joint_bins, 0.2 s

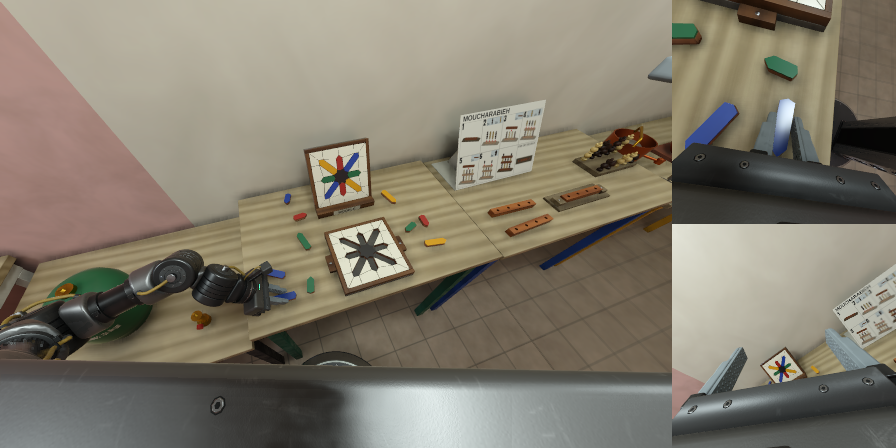R joints 59 117 -35 144 -21 -10 -33, 421 -413 1367, 95 26 -16, 18 -90 -41, 110. L joints 22 49 -53 125 -56 -30 -124, 344 163 828, 16 -54 -82, -96 -29 0, 22. Torso joints 801. Base. Head 1 53. Camera 124 1 1488, 60 1 -80, 2 -100 0

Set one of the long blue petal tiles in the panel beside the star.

128 128 127 128 128 128 128 255 140 121 125 140 115 115 163 31 128 128 128 128 128 128
